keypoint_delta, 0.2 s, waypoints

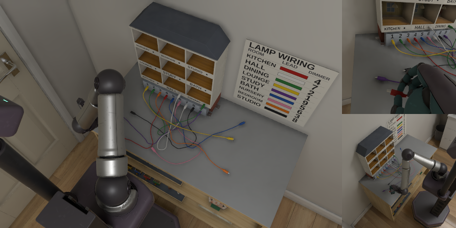R -376 1269 786, -19 87 46, 92 0 38, 1, tips 18 35 106, 19 56 107, 7 44 63, -10 42 56, -22 42 51. Base. Camera 1327, -4 85 52, 100 5 0

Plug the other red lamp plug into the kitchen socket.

R549477514535501513529501502t501508496i501493496m500500500r500500500l501500500
